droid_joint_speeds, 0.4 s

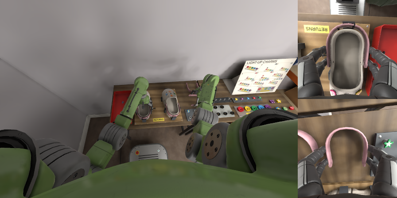R joints 31 6 49 35 144 111 -63, 495 -451 19, 0 0 -100, -100 7 0, 98, tips 19 -59 147, 18 56 147, -18 56 147, -18 -59 146. L joints -26 -13 70 43 58 -139 -9, 422 7 76, -18 0 -98, 0 100 0, 101, tips 19 59 147, 18 -58 147, -18 -58 147, -18 59 147. Torso joints 759. Base. Head -5 60. Camera 100 -8 779, 50 -4 -87, -9 -100 0

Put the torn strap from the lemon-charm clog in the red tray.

[-0.07, -0.19, 0.40, 0.10, -0.25, 0.45, -0.05, 0.34, 0.000, 0.000, 0.000, 0.000, 0.000, 0.000, 0.000, 0.000, 0.000, 0.000, 0.003, 0.000, 0.04, -0.22, 0.44, -0.07, 0.19, -0.24, 0.27, 0.34, 0.000, -0.013, 0.000, 0.000, 0.014, -0.002, 0.000, 0.016, -0.001, 0.000, -0.017, -0.002, 0.000, 0.000, 0.000, 0.000, 0.00, 0.00]
